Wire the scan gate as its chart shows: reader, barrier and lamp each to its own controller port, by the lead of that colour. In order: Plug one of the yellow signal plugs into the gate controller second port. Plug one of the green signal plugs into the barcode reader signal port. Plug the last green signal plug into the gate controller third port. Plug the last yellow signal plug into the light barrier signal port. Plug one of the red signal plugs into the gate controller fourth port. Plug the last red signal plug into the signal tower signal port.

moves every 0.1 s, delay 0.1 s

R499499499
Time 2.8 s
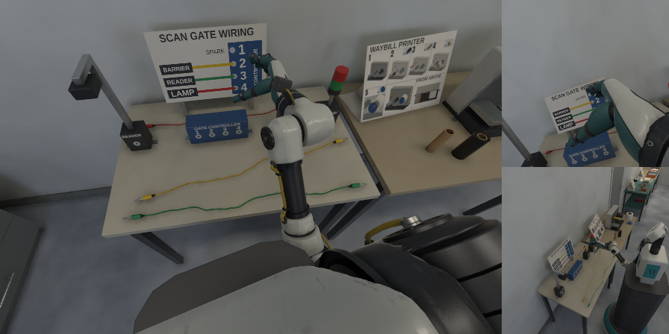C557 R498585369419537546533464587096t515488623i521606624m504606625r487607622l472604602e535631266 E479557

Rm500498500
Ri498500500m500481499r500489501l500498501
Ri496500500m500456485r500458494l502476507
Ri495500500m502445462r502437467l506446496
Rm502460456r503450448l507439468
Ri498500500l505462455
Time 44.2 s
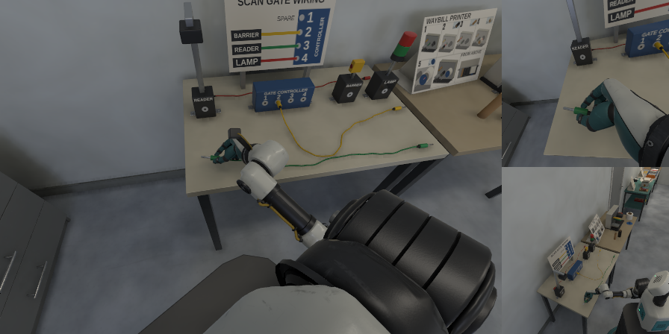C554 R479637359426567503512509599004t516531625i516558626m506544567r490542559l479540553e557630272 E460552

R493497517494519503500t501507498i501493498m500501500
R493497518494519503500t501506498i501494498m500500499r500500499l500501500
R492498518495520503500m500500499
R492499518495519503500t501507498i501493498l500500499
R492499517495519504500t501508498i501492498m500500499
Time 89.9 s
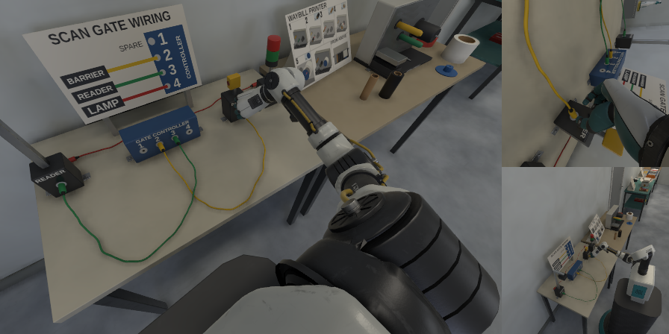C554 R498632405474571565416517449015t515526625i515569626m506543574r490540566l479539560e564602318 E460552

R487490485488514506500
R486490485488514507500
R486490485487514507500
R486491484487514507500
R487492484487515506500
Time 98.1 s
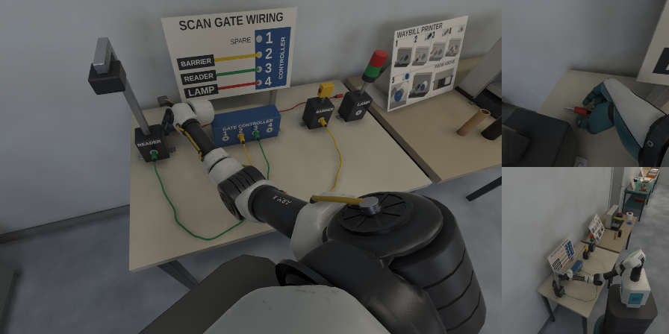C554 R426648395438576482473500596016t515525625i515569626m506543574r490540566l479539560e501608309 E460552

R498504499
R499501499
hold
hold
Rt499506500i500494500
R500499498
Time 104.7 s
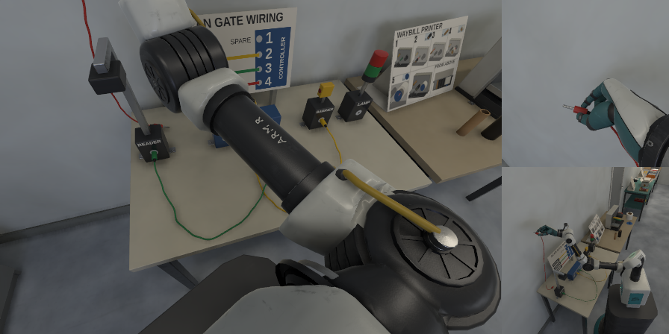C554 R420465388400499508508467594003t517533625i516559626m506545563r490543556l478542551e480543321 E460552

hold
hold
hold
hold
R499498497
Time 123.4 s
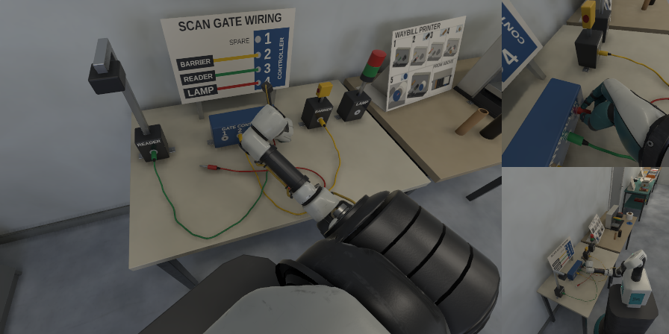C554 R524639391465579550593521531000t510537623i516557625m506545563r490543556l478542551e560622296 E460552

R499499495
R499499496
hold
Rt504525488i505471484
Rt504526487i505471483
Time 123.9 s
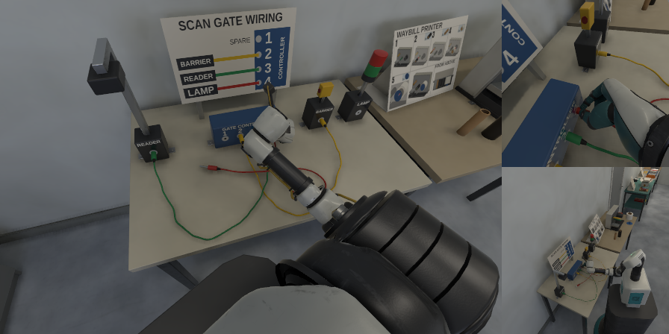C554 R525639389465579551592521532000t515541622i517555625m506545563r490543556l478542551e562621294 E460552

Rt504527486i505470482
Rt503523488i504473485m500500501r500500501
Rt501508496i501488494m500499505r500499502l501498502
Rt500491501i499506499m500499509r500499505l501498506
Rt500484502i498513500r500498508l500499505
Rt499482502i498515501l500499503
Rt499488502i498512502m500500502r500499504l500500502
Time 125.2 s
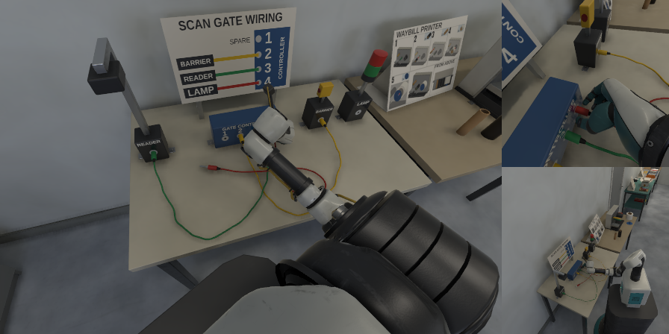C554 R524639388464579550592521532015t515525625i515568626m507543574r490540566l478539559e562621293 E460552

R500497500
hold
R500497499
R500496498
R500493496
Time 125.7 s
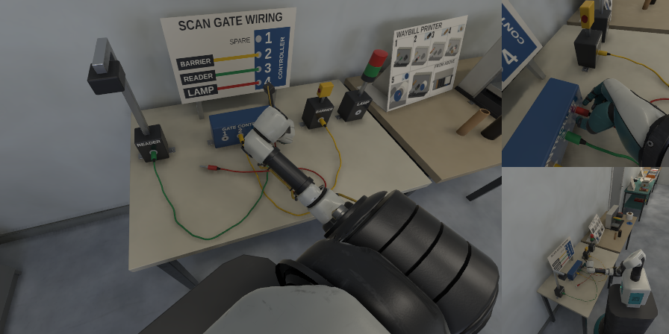C554 R525639388464579550592521532015t515525625i515568626m507543574r490540566l479539559e563621294 E460552

R501489493
R502483491
R502475490
R502470491
R502469492
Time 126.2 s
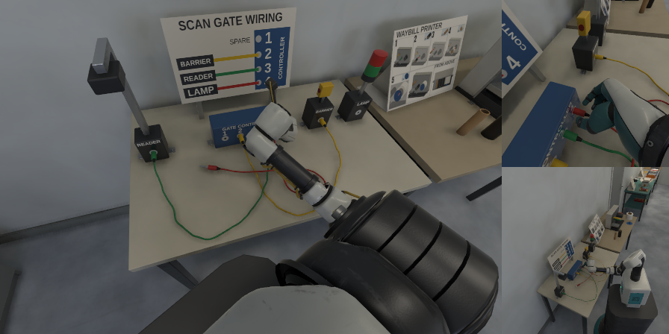C554 R526631385464579550592521532015t515525625i515568626m507543574r490540566l479539559e568617296 E460552

R501472495
R500478497
R499485499
hold
hold
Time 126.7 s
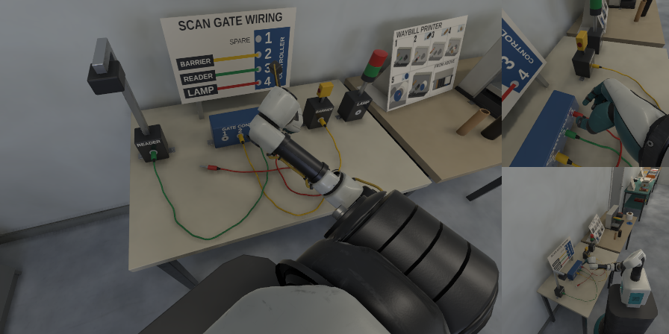C554 R526620383464579550592521532015t515525625i515568626m507543574r490540566l479539559e571613300 E460552

hold
hold
B497498501
B490495502
B483492503
B476488505
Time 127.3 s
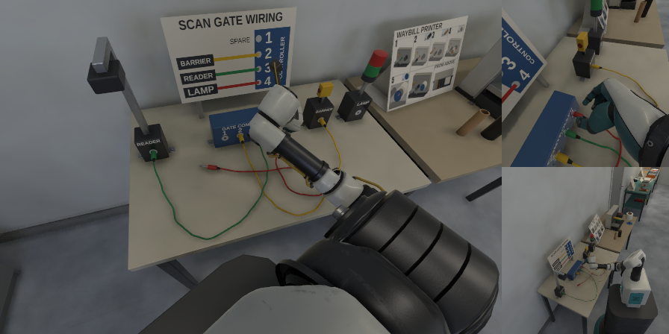C554 R527621383465579550592521532015t515525625i515568626m507543574r490540566l479539559e574613299 E460552

B470485506
B464482507
B460480508
B456477509
B453476510
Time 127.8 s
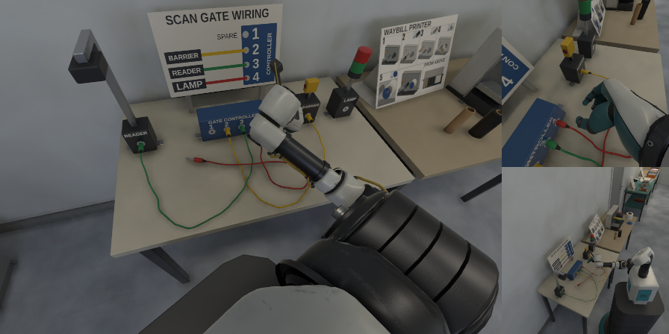C554 R527620383464579550592521532015t515525625i515568626m507543574r490540566l479539559e574613300 E460552

B451475510
B451476510
B451475510
B453476510
B456477509
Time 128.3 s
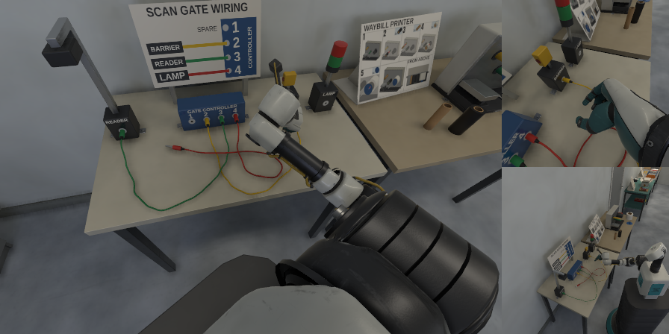C554 R526620383464579550592521532015t515525625i515568626m507543574r490540566l479539559e573613300 E460552

B459479508
B463482508
B469485507
B476488505
B483491503
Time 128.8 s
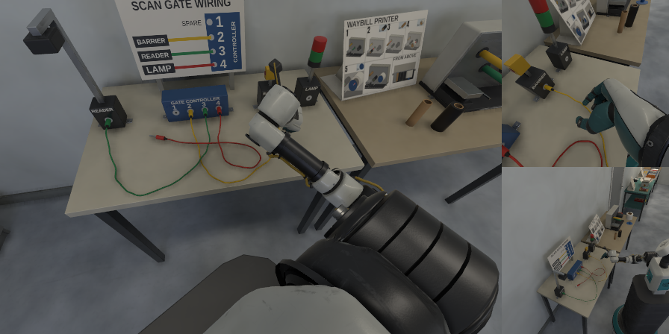C554 R526620383464579550592521532015t515525625i515568626m507543574r490540566l479539559e571613301 E460552

B490495502
hold
hold
hold
hold
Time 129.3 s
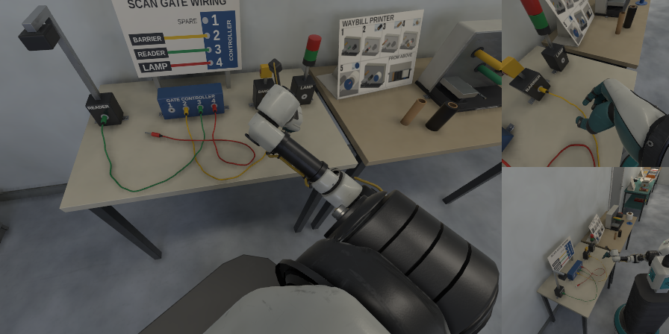C554 R526620383464579550592521532015t515525625i515568626m507543574r490540566l479539559e571613300 E460552

hold
R493499499501498500500
R484499500501496500500
R471501501502492500500
R461502502503489499500
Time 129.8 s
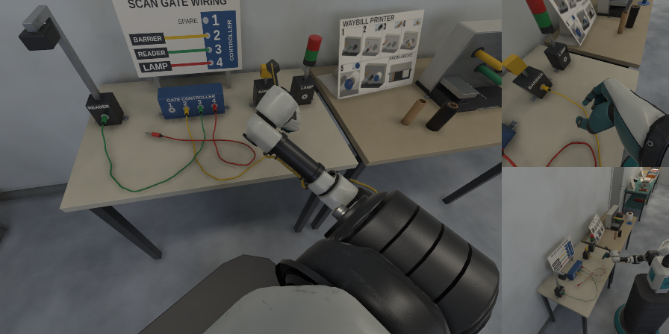C554 R522621384462578549591521536015t515525625i515568626m507543574r490540566l479539559e562618299 E460552

R450504503504485499500
R444504504505483499500
R441506504505482500500
R441507503505483500500
R442508503506483500500
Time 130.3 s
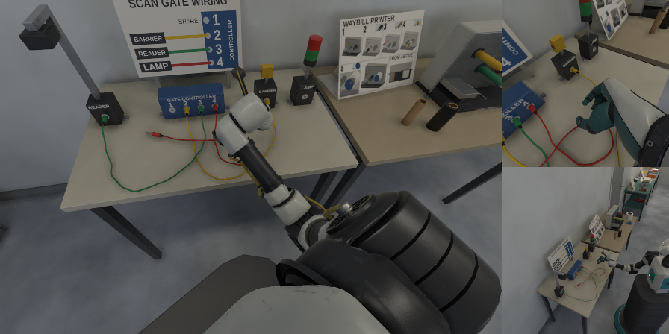C554 R496624385451576542578517561015t515525625i515568626m507543574r490540566l479539559e534627291 E460552

R441510504506482499500
R442511504505482499500
R442512504505483500500
R443513503505483500500
R443514503505483500500
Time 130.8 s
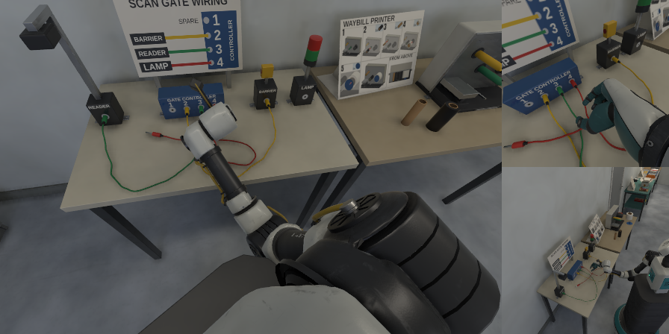C554 R466630387441574532556509582015t515525625i515568626m507543574r490540566l479539559e514626286 E460552

R444515504505483500500
R445516504505483500500
R450515503504485500500
R457513503503487500500
R469509502502491500500
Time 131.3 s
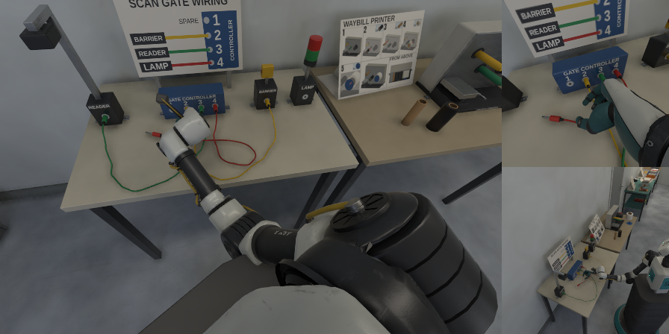C554 R438638389434572520530502595015t515525625i515568626m507543574r490540566l479539559e502621288 E460552

R481506501502494501500
R492502500501497501500
hold
hold
hold
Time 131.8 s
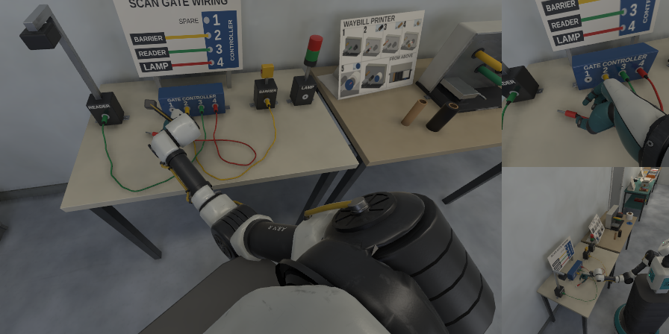C554 R431640390432572516523500597015t515525625i515568626m507543574r490540566l479539559e500619290 E460552

R500499499
hold
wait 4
R501498498
hold
R501498498
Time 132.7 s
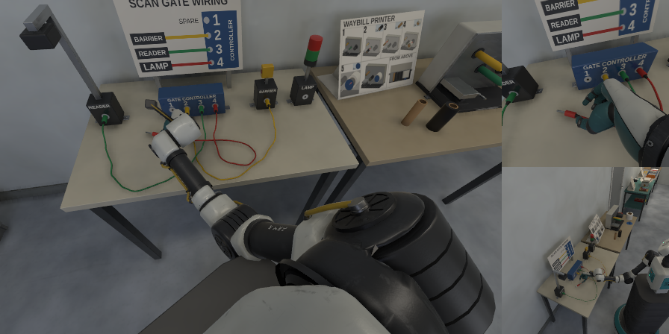C554 R431641389432572516523500597015t515525625i515568626m507543574r490540566l479539559e500619290 E460552

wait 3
R496501500t500497500i500503500
R491505501
R484510502
R481513503
R483515502
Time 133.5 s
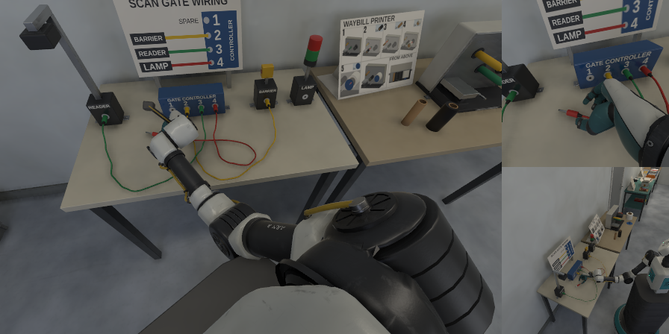C554 R427644390432572515523500597019t515523625i515571626m507544574r490540566l479539559e497617291 E460552

R488514502
R494510500
R497505500
R499501499
hold
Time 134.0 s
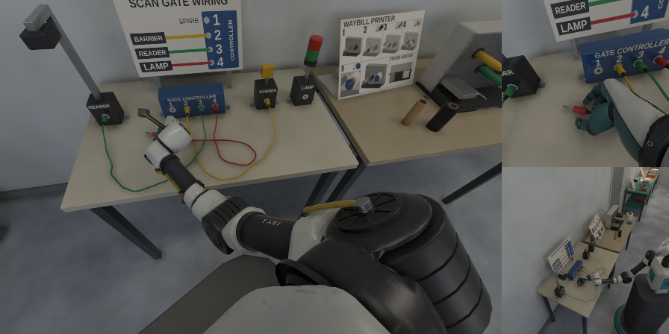C554 R422650391432572516523500597020t515522625i515571626m507543574r490540566l479539559e495615293 E460552

hold
Rt500506500i500494500
hold
Rt500506500i500494500
Rt499505500i500494500
Rt499505500i500494500
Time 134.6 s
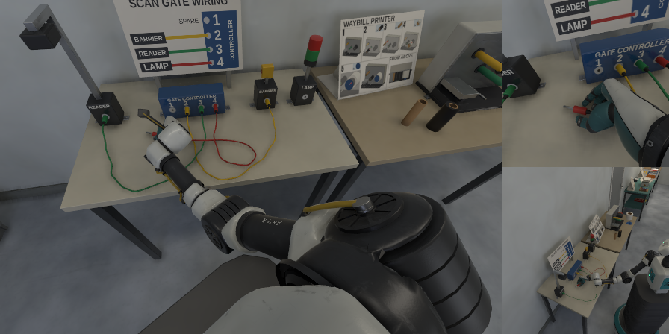C554 R422650391432572516523500597011t516528625i515565626m507543574r490540566l479539559e495615293 E460552

Rt499505500i500493500
Rt499506500i501493500
Rt499502499i500497499
Rt500506498i501494498r500500499l500500499
Rt500510496i502490496m500500497r500500497l500500497
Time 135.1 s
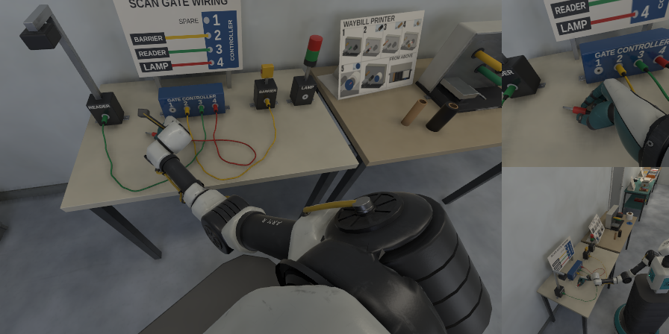C554 R422650391432572516523500597004t516532625i515559626m507544574r490540566l479539559e495615293 E460552

Rt500511496i502490496
Rt500507498i501493498m500500497r500500497l501500497
Rt499505499i500495499m500500497r500500497
Rm500500497l500501498
Rt500505499m500500497r500501498
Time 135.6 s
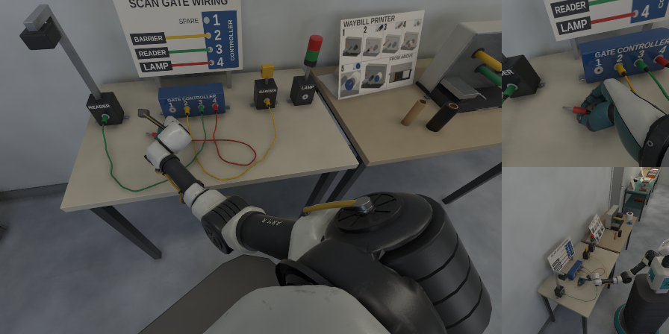C554 R422650391432572516523500597004t516532624i516559626m507544570r490540561l479539555e495615293 E460552

Ri501495498
hold
hold
hold
R499494499t500507498i501493498
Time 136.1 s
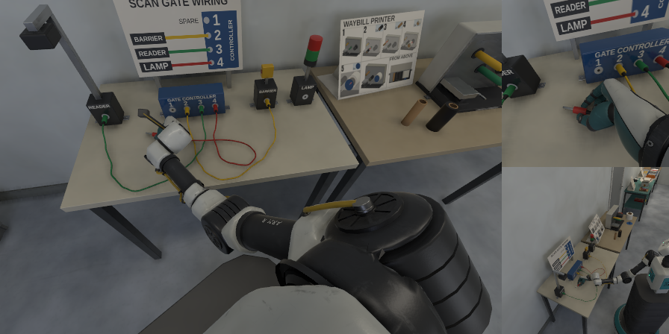C554 R422650391432572516523500597004t516532625i516559626m507544567r490541560l479540554e495615293 E460552

R499489499t500508498i501492498m500500499r500501498l500501499
R500481499m500501498l500501498
R503475498500501500500m500501498r500501498
R509470497500504501500t501508498m500501498r499501498
R517469495499508501500l500500499
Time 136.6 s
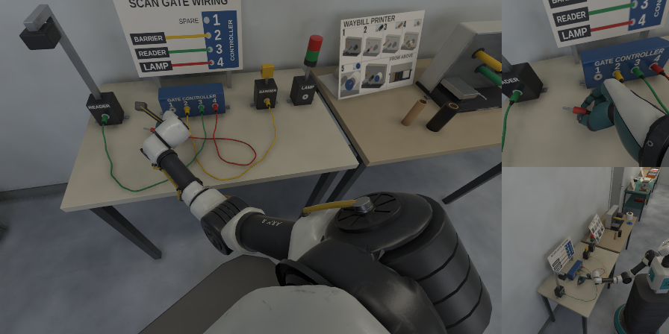C554 R424641391432571517525501597004t515533624i516559626m507545565r490542558l478541553e495615292 E460552

R529471493499512501500
R538472492498515502500t501510497i501490496m500500499r500500499
R545476490497518502500t502512497i502488496m500500498
R547477490497519503500t502514496i502487496l500501499
R550479491498519502500t502515495i503486495
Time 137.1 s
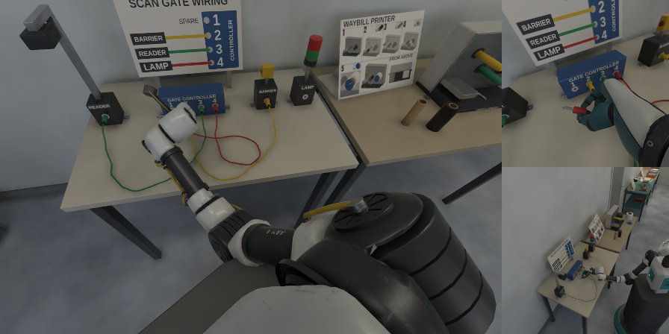C554 R443628388436570532549506587004t516533624i516559626m507545563r490543557l478541552e500621285 E460552

R552480494498518502500t502517494i503484493
R555483496498517502500i503483493r500501499
R557485498498515502500
R558488500498514501500
R559488502498513501500
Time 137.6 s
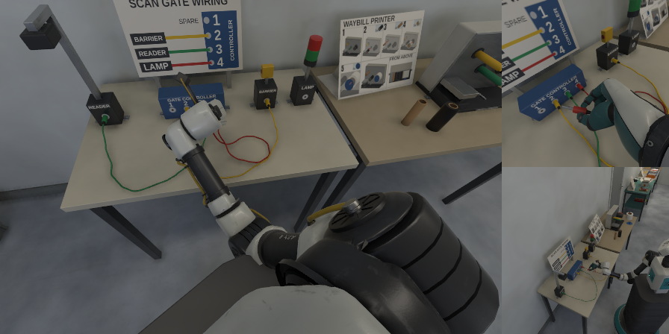C554 R471621387444569546571511570003t516534624i517558625m507545563r490543556l478542551e512626286 E460552

R559491503498512501500
R559494505499512501500
R558497507499511501500t501512497i501488496
R559498509499511501500t501510497i501490497
R558500511498510501500t500507498i500492498
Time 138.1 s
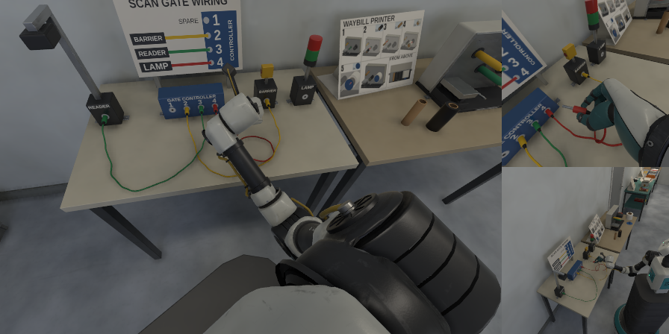C554 R501619391453569555583514554004t517533624i516559626m507545563r490543556l478542551e540626294 E460552

R558503513498510501500
R556506514499510501500r500500501
R556508515499509501500m500500501
R554510517499509501500
R553512519498509501500t501510497i502490496
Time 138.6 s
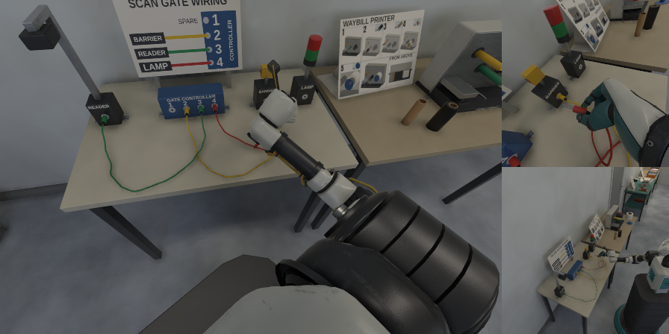C554 R530623400461569560590517539004t517533624i516559626m507545563r490543557l478542551e575610302 E460552

R551515521498508501500t500508498i501492497r500500499
R550517523499508501500t500510497i501490496m500500499
R548520524499507501500t500511496i502488496
R546522525499507501500t500513496i502487496
R542521523499506500500t500515495i502485495
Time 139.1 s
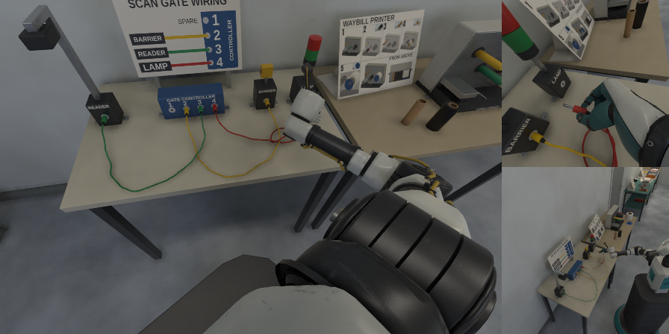C554 R555633412467570564594520526003t517533624i516559625m507545563r490543556l478542551e587595305 E460552

R535518519500506500500t500516495i503484494
R525512513500504500500t500517494i503483493
R516507509500503500500
R508502504
R502500500t500512496i502488496
